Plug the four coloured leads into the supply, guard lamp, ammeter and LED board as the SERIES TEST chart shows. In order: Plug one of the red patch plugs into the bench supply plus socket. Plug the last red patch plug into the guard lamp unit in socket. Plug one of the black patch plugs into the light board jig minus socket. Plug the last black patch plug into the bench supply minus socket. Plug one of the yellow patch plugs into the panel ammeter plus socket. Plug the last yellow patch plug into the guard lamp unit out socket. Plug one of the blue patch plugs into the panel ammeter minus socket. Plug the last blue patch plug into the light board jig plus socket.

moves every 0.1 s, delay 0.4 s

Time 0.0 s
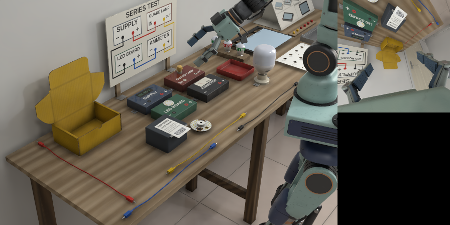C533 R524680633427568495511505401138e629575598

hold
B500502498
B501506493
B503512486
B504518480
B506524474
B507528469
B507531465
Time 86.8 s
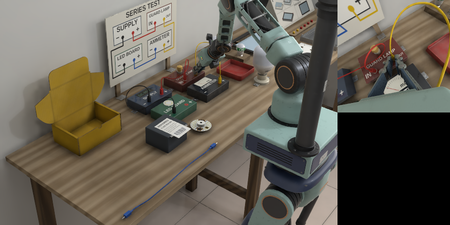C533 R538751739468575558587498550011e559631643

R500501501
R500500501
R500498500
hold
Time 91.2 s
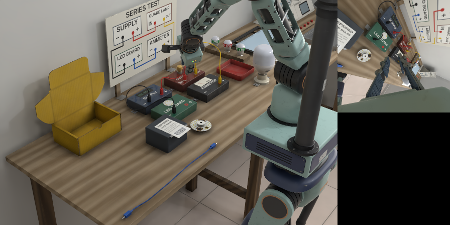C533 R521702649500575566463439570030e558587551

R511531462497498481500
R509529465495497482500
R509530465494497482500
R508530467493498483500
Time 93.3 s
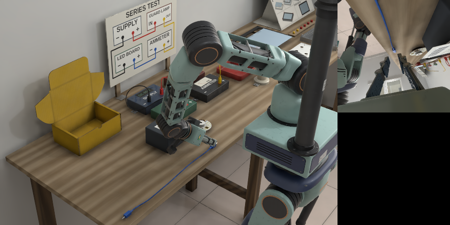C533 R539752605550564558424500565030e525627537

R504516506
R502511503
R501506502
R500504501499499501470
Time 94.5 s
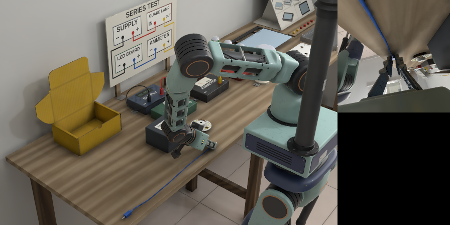C533 R542762613549564559424499564011e520637539

R502488500499501500500
R507473506501503502500
R513462512503506504500
R523462520504511506500
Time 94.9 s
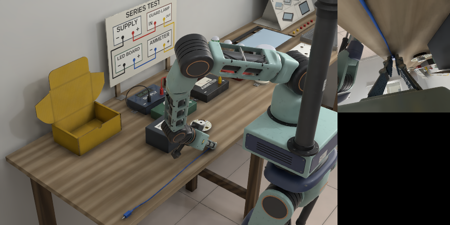C533 R542762613549564559423499564011e520637539

R531470527504514506500
R535478532503515506500
R538483534504516506500
R540487535504517506500e498492531
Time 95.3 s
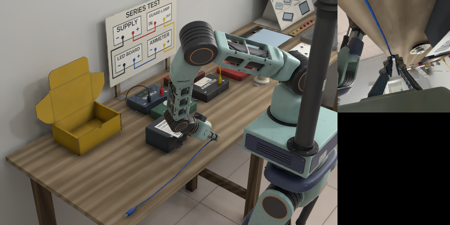C533 R545752615549565557427496568011e524626541

R540489534504517506500e498495534
R540491534504517506500e498495538
R540492534504517506500
R540493533504518506500
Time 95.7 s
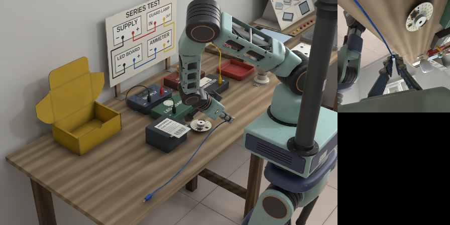C533 R560741628555568548445486582011e526616553

R539493531504517506500
R539492530505517506500
R539492529505516506500
R539494530507514507500
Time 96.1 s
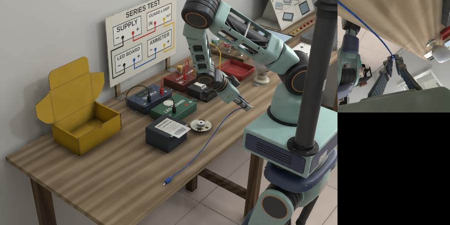C533 R579737644560571537471477593011e526613571

R537497532511512508500
R534501535514509508500
R531504537515507508500
R525504538515506509500
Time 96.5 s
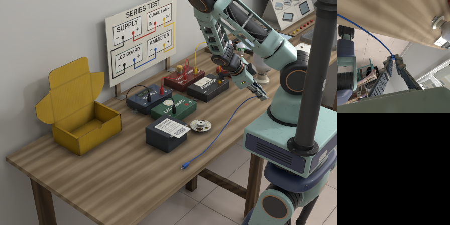C533 R596734657561575525498469595011e532610592

R522504539516505510500
R515502536515504511500
R508500533514504511500
R500497530513505513500
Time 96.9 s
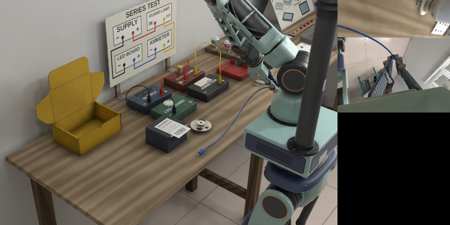C533 R612734672555577530517454587011e538612607

R493494527512505514500
R484491522511504515500
R476489518510504516500
R468488513509504516500
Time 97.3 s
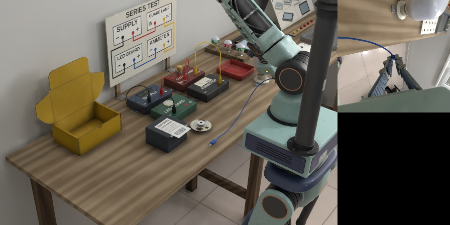C533 R620734688546577544532440573011e545613619

R462489510507504517500
R456491507506503518500
R453493505505502518500
R452497503504501518500
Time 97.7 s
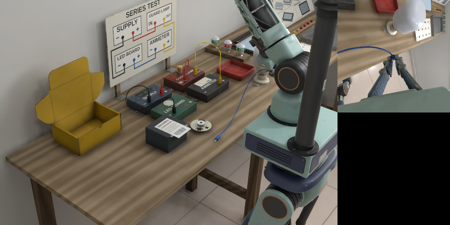C533 R614731699532578554551438559011e556606622

R450500502503501519500
R450504501501500519500
R449507500500499520500
R450510500498499519500
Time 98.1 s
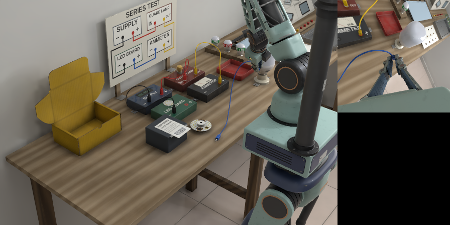C533 R595727702515578561569448550011e564598618

R452513500496499519500
R455518499495499518500
R463522498495499515500
R475523498496500511500
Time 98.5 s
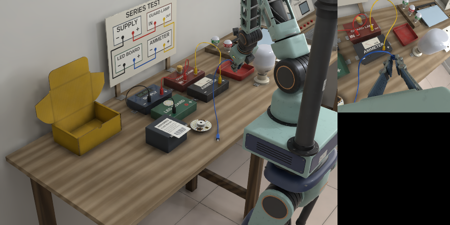C533 R573728703493577563582469548011e572595620

R487521499497500507500
R495514499498500503500
R499507500
hold
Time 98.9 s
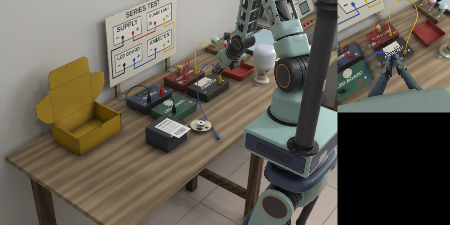C533 R554736702473577558587493550011e578600629

hold
hold
R501503500
R502506500
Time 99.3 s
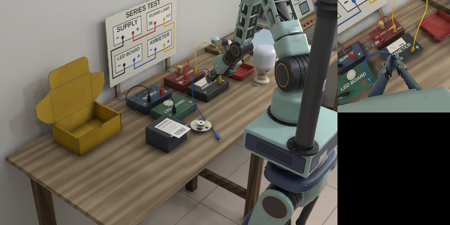C533 R550742702468577556587500549011e579605634

R502509500
R501510500
R501510500
R500509500
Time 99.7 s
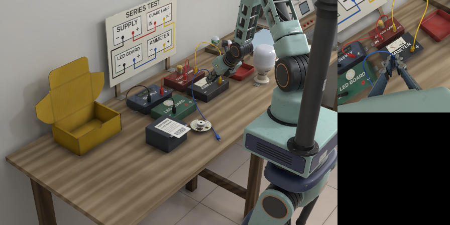C533 R550743702468577556587500549011e579606635

R500507500
R500504500
hold
hold
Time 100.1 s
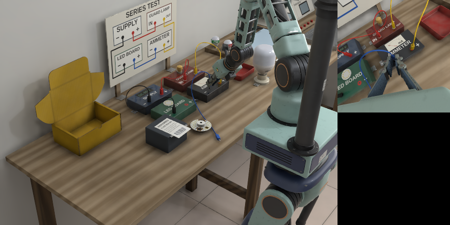C533 R551747702468577556587500549011e578609637

R501505500
R501508500
R500510500
R500509500
R500511500
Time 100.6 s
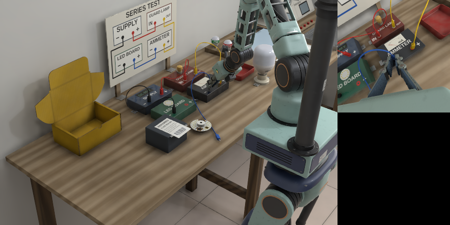C533 R551748702468576556587500549011e578610638

R500513500
R500513500
R500511500
R500512500
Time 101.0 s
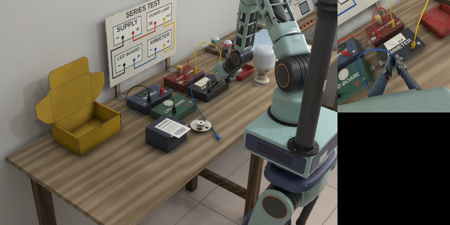C533 R551750702468576557587500549011e577612639

hold
hold
R500507500
R500503500
R500500500
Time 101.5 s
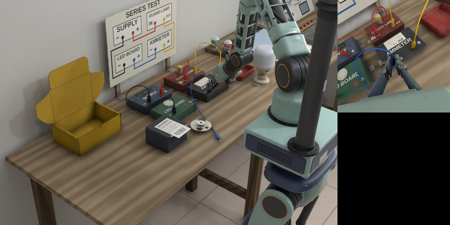C533 R551751702468575557587500549011e576613640

R501499500
hold
R501499500
hold
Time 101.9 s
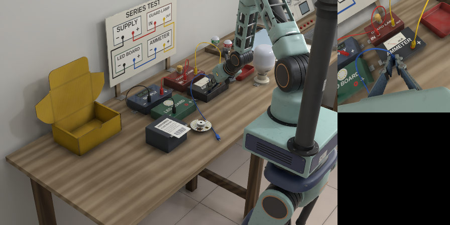C533 R551751702468576557587500549011e577613640

hold
R501499500500500500519
hold
hold
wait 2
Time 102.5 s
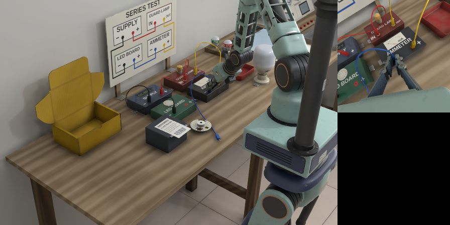C533 R551751702468577556587500549011e577612640

hold
R500496498
R502490495
R504484492500501498500
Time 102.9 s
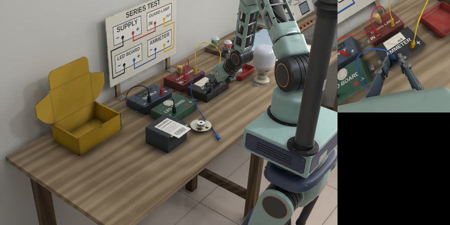C533 R551751702468577556587500549030e577612640

R506480489501502494500
R506480487501504489500
R506486486500505485500
R505489486499506483500
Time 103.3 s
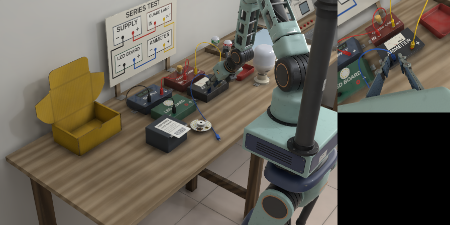C533 R552748701469577556587500549030e578610638

R504490486498506483500
R504489486496506483500
R506489485496507483500
R505489484496507483500
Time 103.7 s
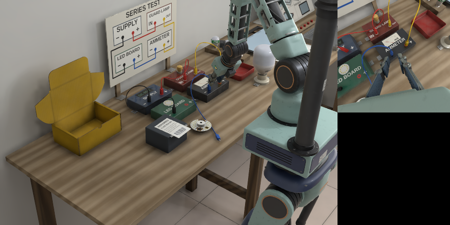C533 R554740695486580558588484544030e567602625

R505489484495507483500
R504490485494507483500
R501493486493506484500
R499497486492505485500
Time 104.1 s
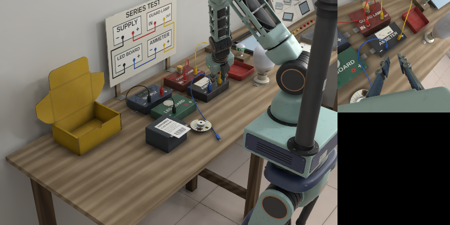C533 R556735688511584553586465538030e546602605

R497500487490505486500
R496502487487505488500
R496502486486506490500
R497503485485506492500
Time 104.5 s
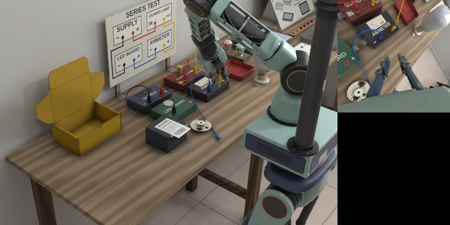C533 R557731682535584542579449535030e529613587

R497503483484506494500e498512518
R498503481484507496500
R498502479484508497500
R499502479484507499500
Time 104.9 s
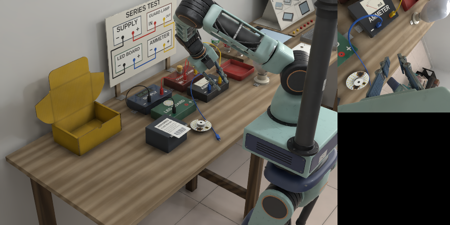C533 R555732675552582522573444539030e523622587

R498503478484507501500
R496503477485508503500
R494504477485509504500
R493505477485508506500
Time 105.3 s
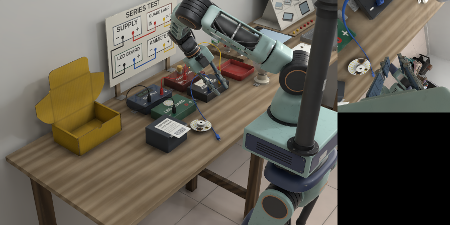C533 R554733667558581496574449545030e523626596

R493507478486508508500
R492508477487508510500
R491511476488508512500
R492516477490508512500
